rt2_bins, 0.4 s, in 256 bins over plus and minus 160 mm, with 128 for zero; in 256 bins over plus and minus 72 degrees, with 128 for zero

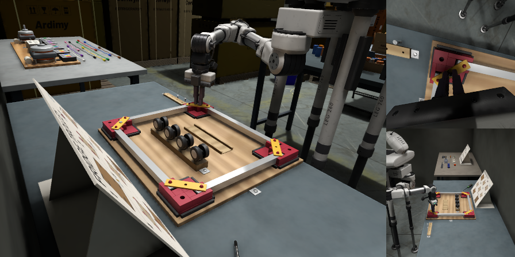R 528 -126 49, 0 0 -100, -66 75 0, 10. Base. Camera 917 778 420, -34 -83 -45, -93 36 5

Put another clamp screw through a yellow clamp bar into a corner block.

0 128 128 128 128 128 43 254 128 128 128
